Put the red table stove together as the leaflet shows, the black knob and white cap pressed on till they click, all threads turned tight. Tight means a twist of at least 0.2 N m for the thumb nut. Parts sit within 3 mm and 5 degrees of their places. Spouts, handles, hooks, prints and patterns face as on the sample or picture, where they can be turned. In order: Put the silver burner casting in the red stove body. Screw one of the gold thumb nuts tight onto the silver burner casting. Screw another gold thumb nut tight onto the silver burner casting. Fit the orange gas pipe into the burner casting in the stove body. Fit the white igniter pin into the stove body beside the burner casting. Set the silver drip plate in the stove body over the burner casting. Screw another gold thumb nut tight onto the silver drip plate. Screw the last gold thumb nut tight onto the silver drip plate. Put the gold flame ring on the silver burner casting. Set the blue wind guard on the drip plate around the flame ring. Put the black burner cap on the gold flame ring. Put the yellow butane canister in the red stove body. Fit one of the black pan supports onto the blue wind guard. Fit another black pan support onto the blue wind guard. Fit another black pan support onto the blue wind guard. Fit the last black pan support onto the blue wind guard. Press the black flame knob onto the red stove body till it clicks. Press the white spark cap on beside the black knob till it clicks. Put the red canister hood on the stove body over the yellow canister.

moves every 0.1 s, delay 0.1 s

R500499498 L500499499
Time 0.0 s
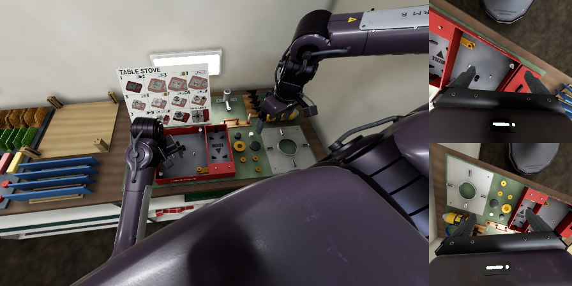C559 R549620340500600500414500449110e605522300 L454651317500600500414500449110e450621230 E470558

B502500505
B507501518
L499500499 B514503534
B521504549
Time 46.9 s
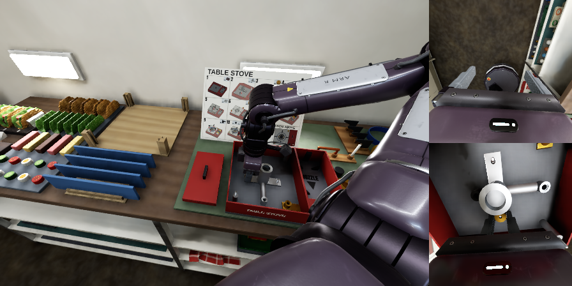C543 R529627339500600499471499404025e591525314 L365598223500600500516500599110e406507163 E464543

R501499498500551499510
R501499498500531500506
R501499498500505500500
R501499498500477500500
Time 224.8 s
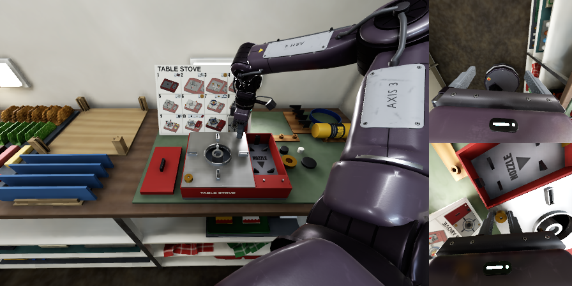C543 R525613380499600500478500402031e570518324 L365598223500600500516500599110e406507163 E464543

R501499499500446500500
R500499499500445500500
R500499499501445500500e493493498
R501499499501446500500e497498500
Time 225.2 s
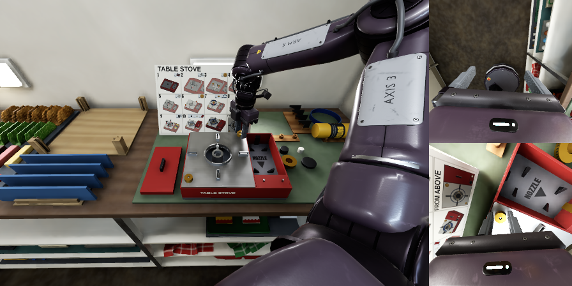C543 R525613380500600500557500418031e566513322 L365598223500600500516500599110e406507163 E464543

R501499499500446500500e498501501
R501499500500445500500e498501502
R501500500501446500500e498501502
R500500499501446500500e499501501
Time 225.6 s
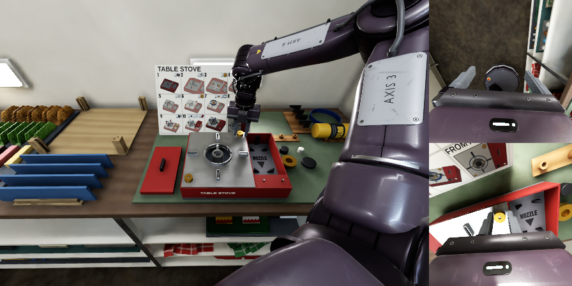C543 R525613380500600500599500487031e566513322 L365598223500600500516500599110e406507163 E464543

R500499498500445500500e498501501
R501499499500445500500e496498500
R501499500501446500500e497499501
R501499499500446500500e499502502
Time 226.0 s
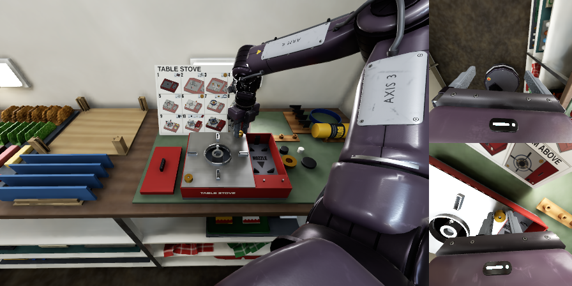C543 R525613380500600500576500565031e566512321 L365598223500600500516500599110e406507163 E464543

R501500499500446500500e497500501
R501500499500445500500e498500501
R500499499500445500500e499502502
R501499499500445500500e497500501
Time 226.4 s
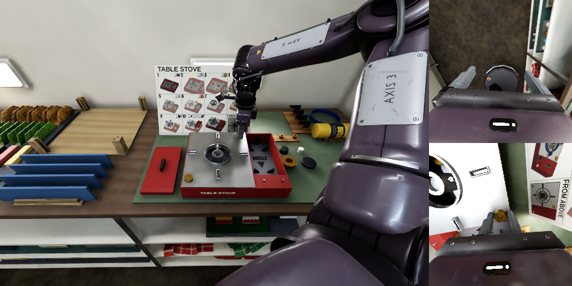C543 R525613380500600500504500600031e566512321 L365598223500600500516500599110e406507163 E464543

R501499499501446500500
R500499499501450500489
R500499499500468500500
R500499499500491500500
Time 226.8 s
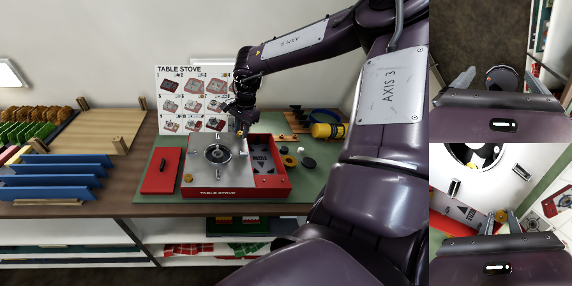C543 R525613380500600500438499579031e564510320 L365598223500600500516500599110e406507163 E464543

R501500500500520500500
R501500500500544500500
R502500499500554500500
R502500499500555501500e511515507
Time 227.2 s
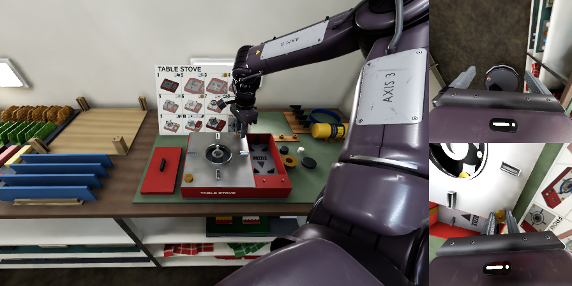C543 R525613380500600500468500595024e564511321 L365598223500600500516500599110e406507163 E464543

R502500499500555501500
R502500499500555500500
R502500499499555500500
R502500499499555500500
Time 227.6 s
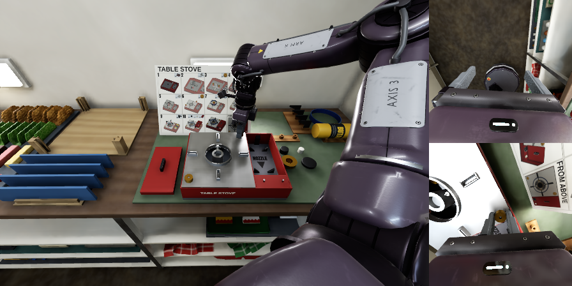C543 R525613380500600501549500587024e569516323 L365598223500600500516500599110e406507162 E464543

R502500500500555500500e505514506
R502499500500555500500
R502499500500555500500
R502499500500555500500e499503502
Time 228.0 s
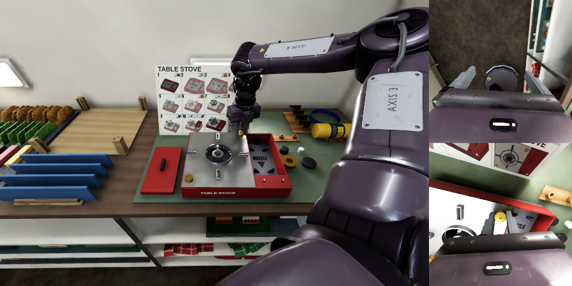C543 R525613380500600500595500532024e572522325 L365598223500600500516500599110e406507162 E464543

R502499500500555500500
R502499500500555500500e497498500
R502499500500555500500
R502499499500555500500e497499501
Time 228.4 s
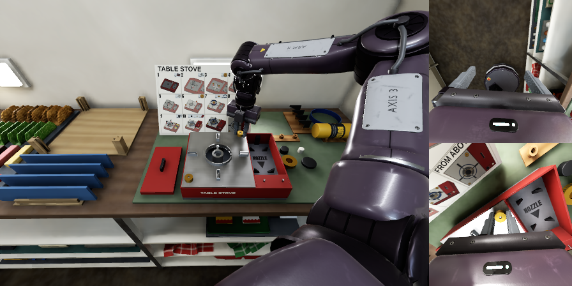C543 R525613380499600500582500442024e573523325 L365598223500600500516500599110e406507162 E464543

R502499499500555500500
R502499499500554500500e496498501
R501499499500554500500
R501499499500555500500e496498501
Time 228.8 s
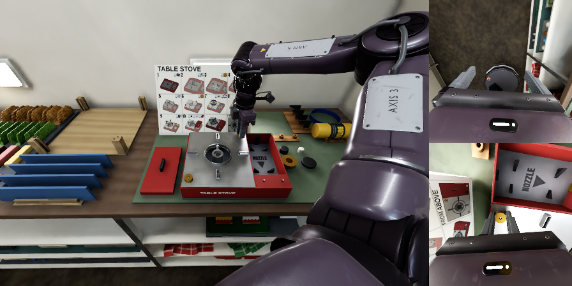C543 R525613380500600500512500401024e573523325 L365598223500600500516500599110e406507162 E464543

R501499499500555500500
R501499500499555500500e497501502
R501499500499555501500e496498501
R501499500500555500500
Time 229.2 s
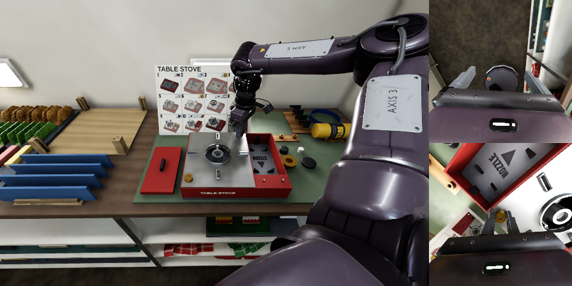C543 R525613380500600500434500425024e573523325 L365598223500600500516500599110e406507163 E464543

R501499500500555500500e496498501
R501499500500551500510
R502499501500530500507
hold
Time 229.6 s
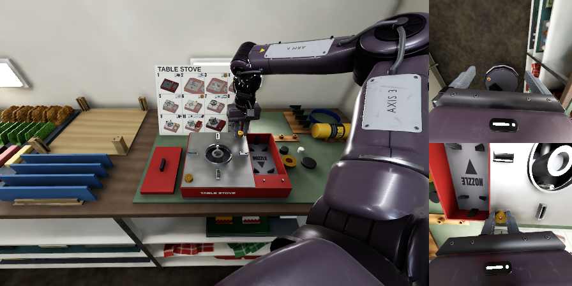C543 R525613380500600500400500491024e573523325 L365598223500600500516500599110e406507163 E464543

hold
hold
R500499499
hold
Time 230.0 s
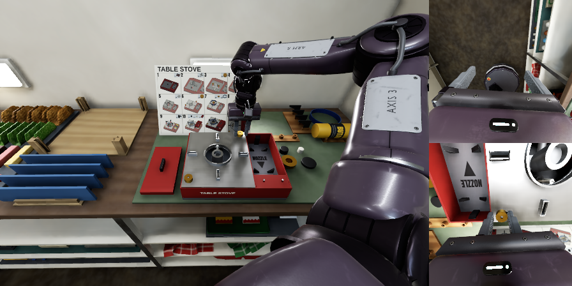C543 R525613380500600500400500494031e573523325 L365598223500600500516500599110e406507162 E464543

hold
hold
hold
R501500499501477500500
R501500499501454500500
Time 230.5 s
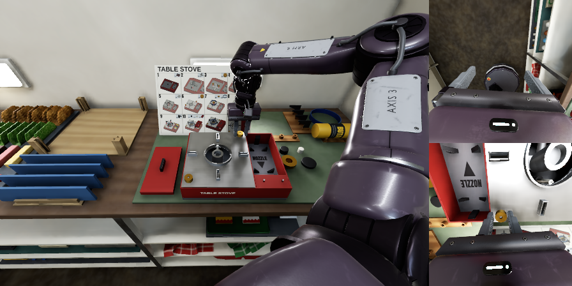C543 R525613380500600500400500494031e573523325 L365598223500600500516500599110e406507163 E464543

R501499499500446500500
R500499499500445500500
R500499499500445500500
R501499499501446500500
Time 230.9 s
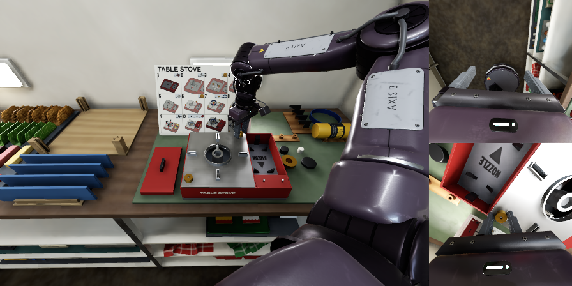C543 R525613380500600500432500426031e571519324 L365598223500600500516500599110e406507163 E464543

R501499499501446500500
R501499499500446500500
R500499499500446500500
R500499500501446500500e492494499
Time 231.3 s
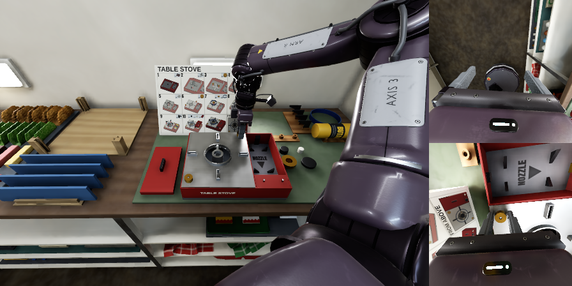C543 R525613380500600500509500400031e568515322 L365598223500600500516500599110e406507163 E464543

R501499499501445500500e495497500
R501500499500445500500e497499501
R501499499500446500500e497500501
R501500499501446500500e498501501
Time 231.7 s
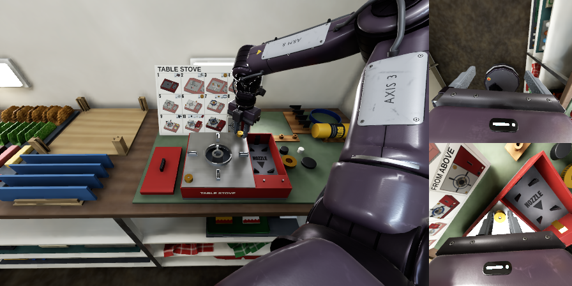C543 R525613380500600500580500440031e566512322 L365598223500600500516500599110e406507163 E464543

R500499499501445500500e499501501
R501499499500446500500e498501502
R501500500500446500500e497501502
R501500500500445500500e498501501
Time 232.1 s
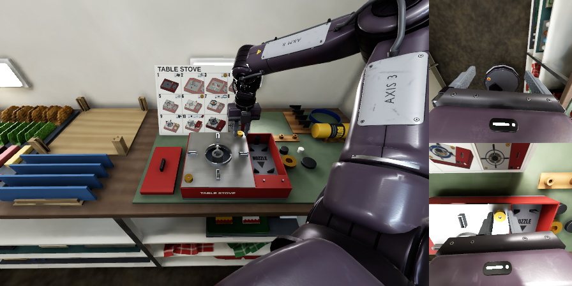C543 R525613380500600500598500518031e566512322 L365598223500600500516500599110e406507163 E464543

R500499499501446500500e498500501
R500499499501446500500e498500501
R501499499500445500500e498501501
R501499499500445500500e498501501
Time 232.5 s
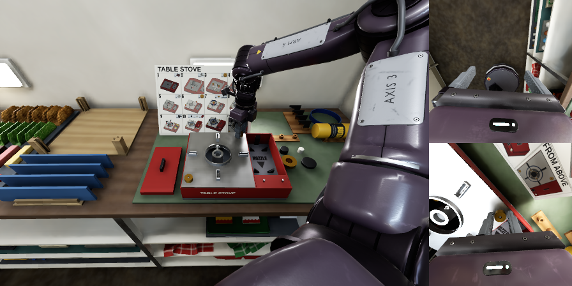C543 R525613380500600501553500585031e566512321 L365598223500600500516500599110e406507163 E464543

R501499499500446500500e498500501
R501500499500446500500e498501502
R501500499500445500500
R500499499501449500489
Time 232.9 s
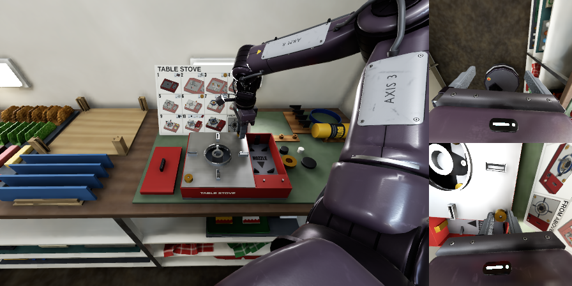C543 R525613380500600500473500596031e566512321 L365598223500600500516500599110e406507163 E464543

R500499499501468500500
R501499499500492500500
R501499500500520500500
R501500500500543500500e508512507
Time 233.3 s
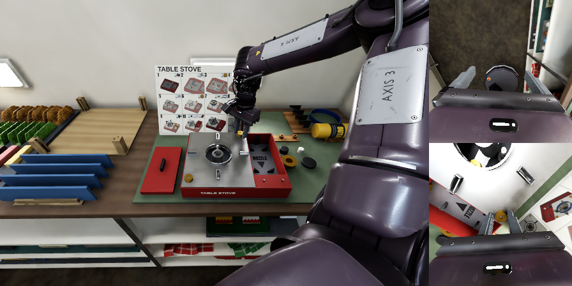C543 R525613380500600500432499573028e563509320 L365598223500600500516500599110e406507163 E464543

R501500499500554500500
R501500499500555501500
R501500499500555501500
R501500499499555500500
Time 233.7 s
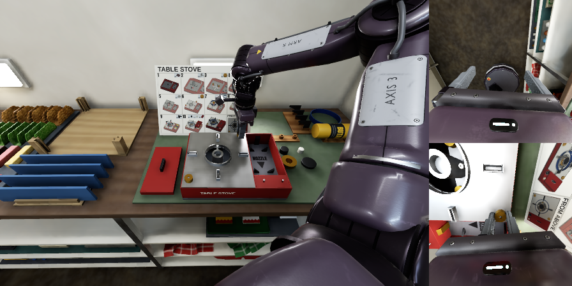C543 R525613380500600501498499600024e568514322 L365598223500600500516500599110e406507162 E464543

R501500499499555500500
R501500500500555500500e506514505
R501500500500555500500
R501500500500555500500
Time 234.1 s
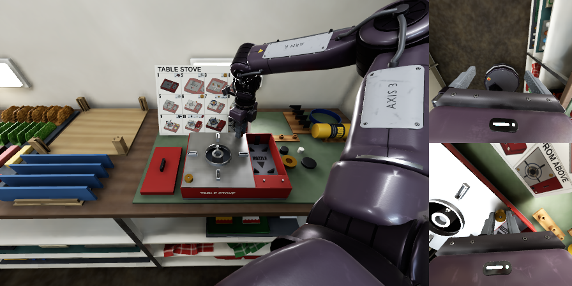C543 R525613380500600500573500568024e571520324 L365598223500600500516500599110e406507163 E464543

R502499500500555500500
R502499499500554500500e501503501
R502499499500555500500
R502499499500555500500e497498501
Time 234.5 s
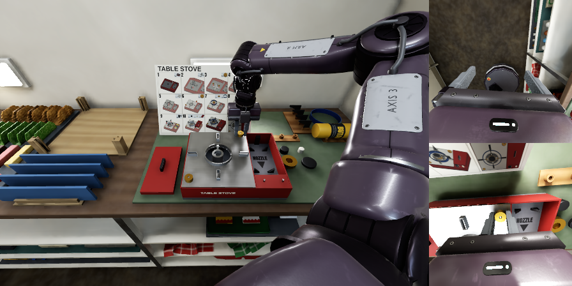C543 R525613380500600500600500491024e573523325 L365598223500600500516500599110e406507162 E464543

R502499499500555500500
R502499499500555500500e496497500
R502499499500555500500
R502499499500555500500e496498501
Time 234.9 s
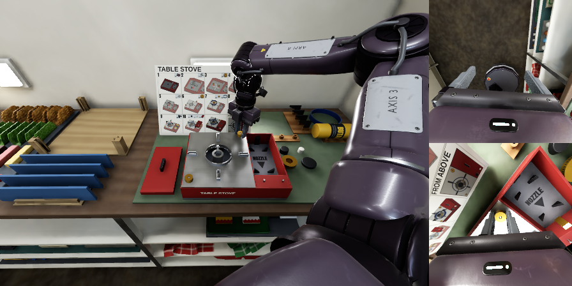C543 R525613380499600500560501420024e573523325 L365598223500600500516500599110e406507162 E464543

R502499499500554500500
R502499499499555500500e496498501
R502499499499555500500
R502499499500555500500e495498501
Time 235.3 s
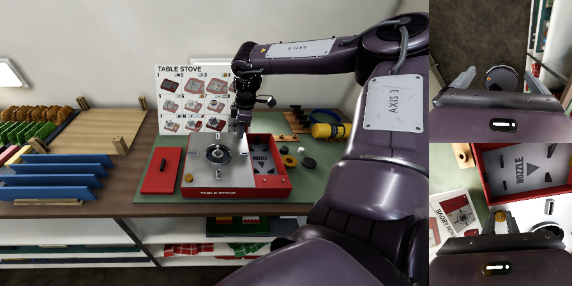C543 R525613380499600500481500402024e573523325 L365598223500600500516500599110e406507162 E464543

R502499499500555500500
R502499499499554500500e496500502
R502499499499555500500
R502499499500551500510
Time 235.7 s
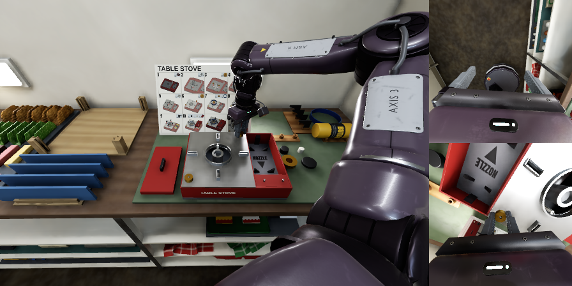C543 R525613380500600500414500448024e573523325 L365598223500600500516500599110e406507162 E464543

R502499499500531500507
hold
R502499499500500500500
hold
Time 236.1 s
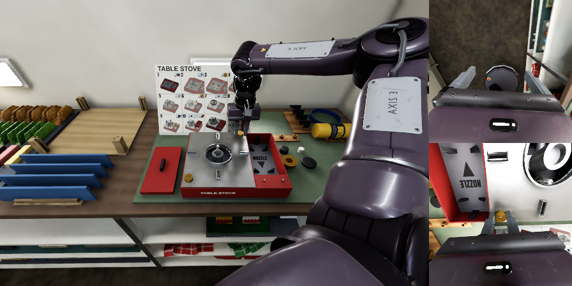C543 R525613380500600500400500495030e574525325 L365598223500600500516500599110e406507162 E464543

hold
hold
hold
hold
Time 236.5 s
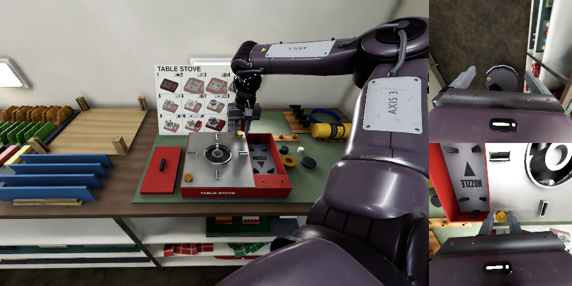C543 R525613380500600500400500494031e574524325 L365598223500600500516500599110e406507163 E464543

hold
R501499499500477500500
R500499500500454500500
R500499500500446500500
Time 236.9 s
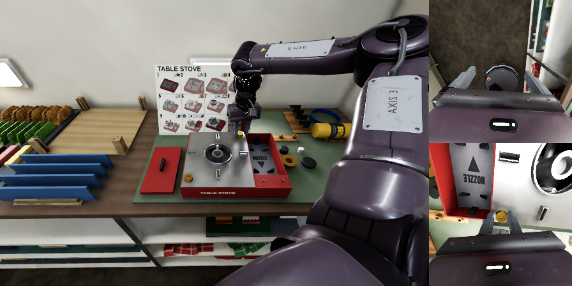C543 R525613380500600500405500470031e573524325 L365598223500600500516500599110e406507163 E464543

R500499499500446500500
R501499499501445500500e491486497
R501500499501445500500
R501499499500446500500
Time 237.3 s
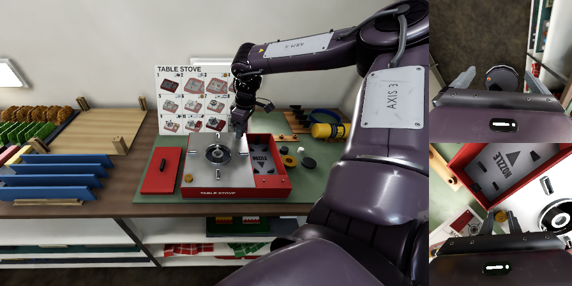C543 R525613380500600500458500409031e570519324 L365598223500600500516500599110e406508162 E464543

R501499499500446500500
R500499499501446500500
R501500499501446500500
R501499499500446500500e494496499
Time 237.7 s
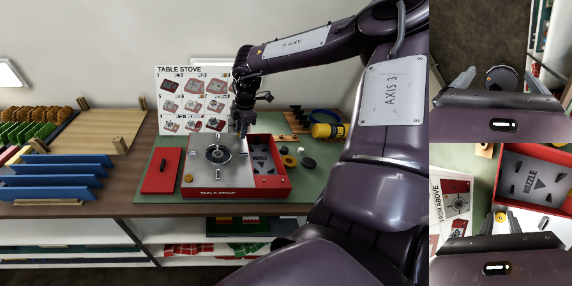C543 R525613380500600500539500408031e567514322 L365598223500600500516500599110e406507163 E464543

R500499499500446500500e498502502
R501500499500445500500e498501501
R501499500501445500500e498500501
R500499499501446500500e500502501
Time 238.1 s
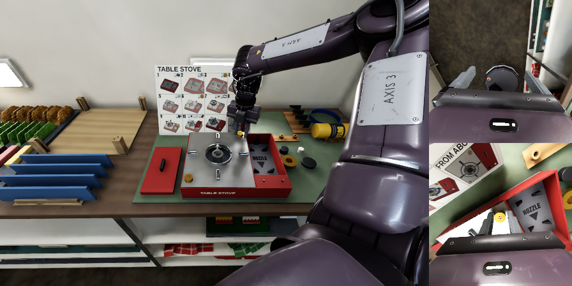C543 R525613380500600500594500467031e566512321 L365598223500600500516500599110e406507162 E464543

R500499499500446500500e498500501
R501500499500445500500e497500501
R501499499501445500500e499502502
R501499499500446500500e498501501
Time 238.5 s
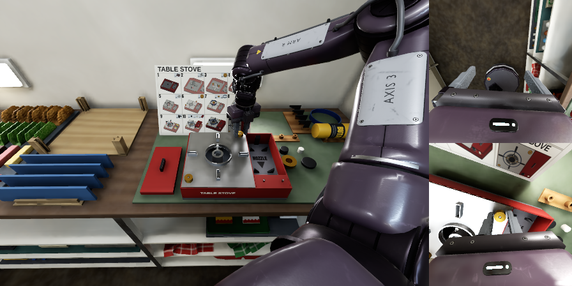C543 R525613380500600500588500548031e566512322 L365598223500600500516500599110e406507163 E464543

R501499500500446500500e497500501
R501500499501446500500e499501502
R500500499500445500500e498500501
R500499499500445500500e496500501
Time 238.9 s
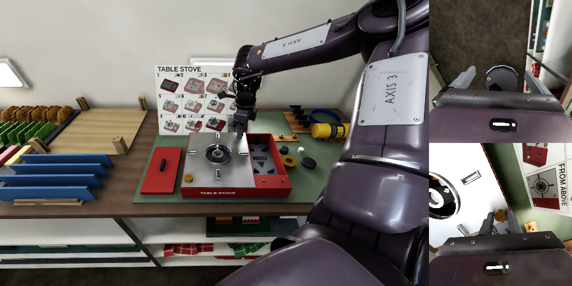C543 R525613380500600500524500597031e566513321 L365598223500600500516500599110e406507163 E464543

R501499499500446500500e497500501
R501499499500446500500e496498500
R501499499501449500469
R501499499500467500500
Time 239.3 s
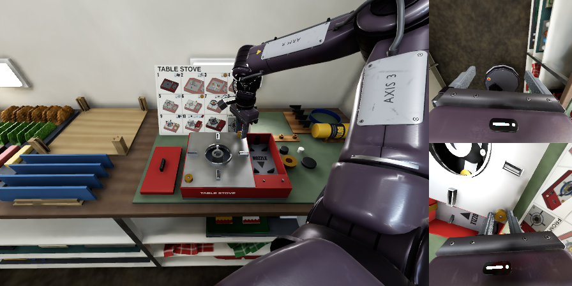C543 R525613380500600500445500584031e565512321 L365598223500600500516500599110e406507163 E464543

R500499499500488500500
R500500500500498500500
hold
hold
hold
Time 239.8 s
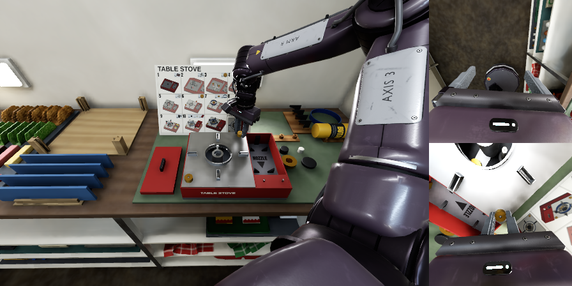C543 R525613380500600500430500571023e564510321 L365598223500600500516500599110e406507163 E464543

hold
R501500499500521500500
R501500499500541500500
R501500499500548500500
R501500499500549500500
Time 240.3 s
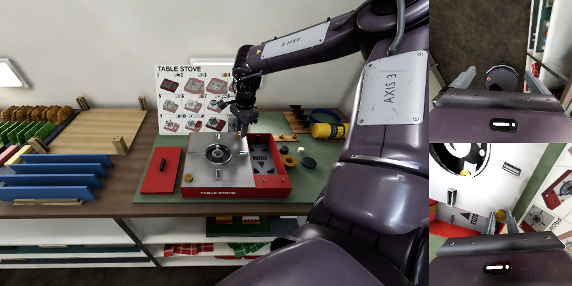C543 R525613380500600500463500593023e565512321 L365598223500600500516500599110e406507163 E464543

R501500499500549500500e508513506
R501500499500548501500
R501500499500548501500
R501500500500549500500
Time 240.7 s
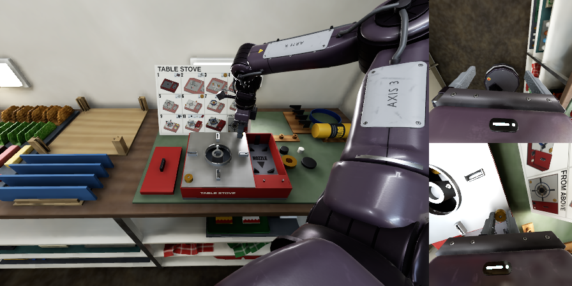C543 R525613380500600500535500594023e570517323 L365598223500600500516500599110e406507163 E464543

R501500500500549500500
R501500500500549501500
R501500500500549501500
R501500500500548501500
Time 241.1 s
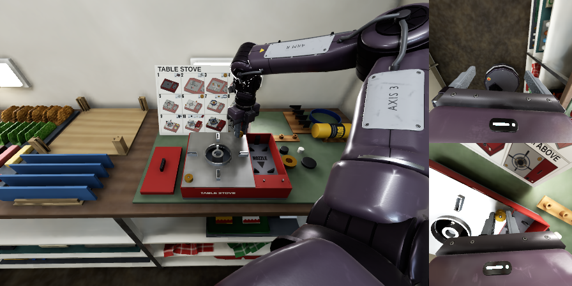C543 R525613380500600501589500545023e572521324 L365598223500600500516500599110e406507163 E464543

R501500500499548501500
R502500500499549501500
R502499500500549500500e497498500
R502499500500547500500
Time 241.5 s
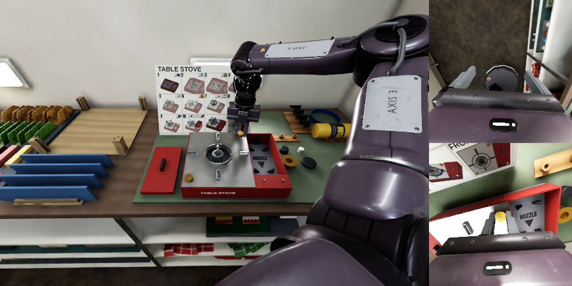C543 R525613380500600500596500473023e573524325 L365598223500600500516500599110e406507163 E464543

R502499500500542500500
R502499500500536500500e496496500
R502499500500533500500
R502499500500533500500
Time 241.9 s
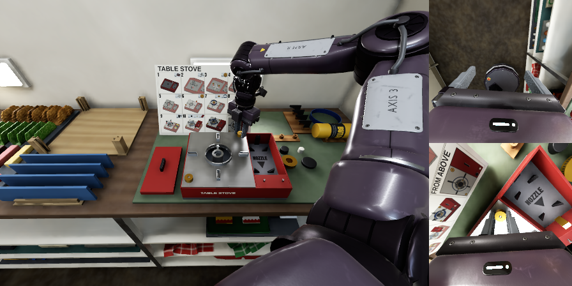C543 R525613380500600500563500423023e573523325 L365598223500600500516500599110e406507163 E464543

R503499500500533500500e498499501
R503499500500531500500
R503499500500524500500e496497500
R501499499500490500500e497499501
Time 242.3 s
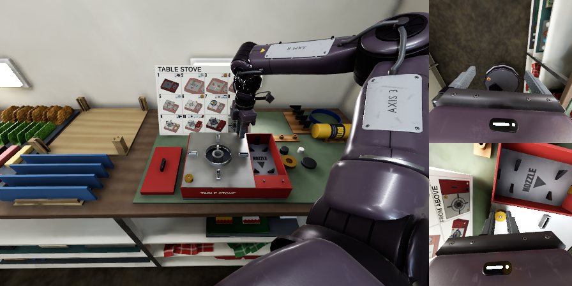C543 R525613380499600500523500403023e573523325 L365598223500600500516500599110e406507162 E464543

hold
hold
hold
hold
R501499499500508500500
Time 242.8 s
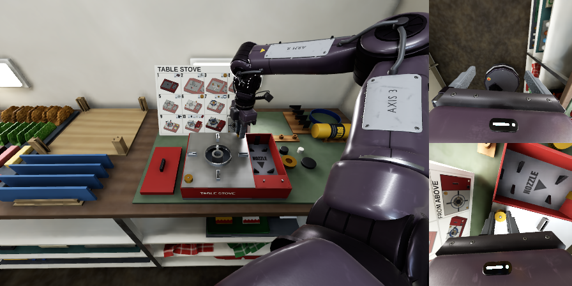C543 R525613380499600500534500406023e573523325 L365598223500600500516500599110e406507162 E464543

R501499499500515500500
R501499499500512500500
hold
hold
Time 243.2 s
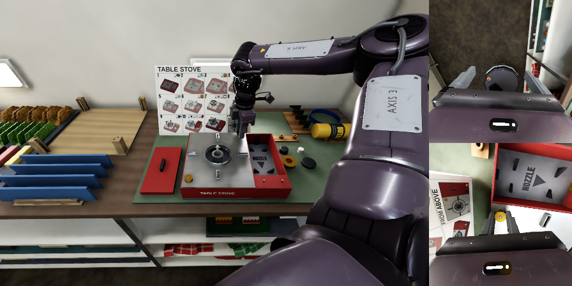C543 R525613380499600500522500402023e573524325 L365598223500600500516500599110e406507162 E464543

R501499499500502500510
hold
hold
hold
hold
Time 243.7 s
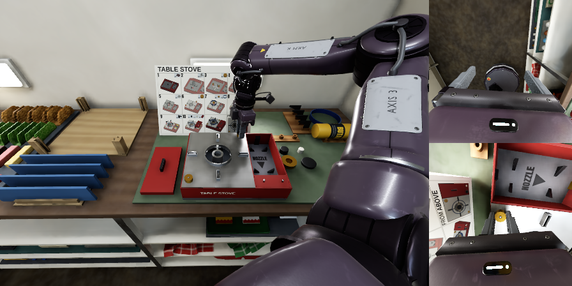C543 R525613380499600500521500402027e573524325 L365598223500600500516500599110e406507162 E464543

hold
R500498499
R500491499e496493498
R500483499e494486495
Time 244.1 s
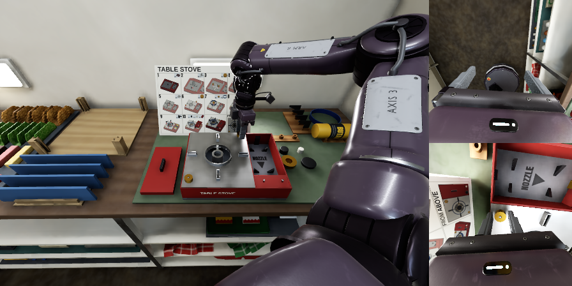C543 R525613380499600500520500402033e573524325 L365598223500600500516500599110e406507162 E464543

R503476497e494480491
R509474495500498500500e499480488
R520482490500496500500e509484484
R532493484500494500540e521492482
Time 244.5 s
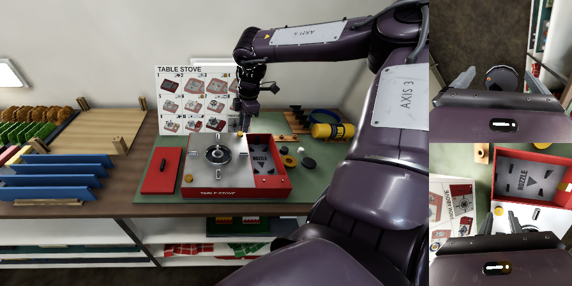C543 R528603379499600500522500402033e573516321 L365598223500600500516500599110e406507163 E464543

R540501481500492500540e528497479
R545506479500492500540e529499476
R546508477500492499540e530504475
R545508477500491499540e530507475
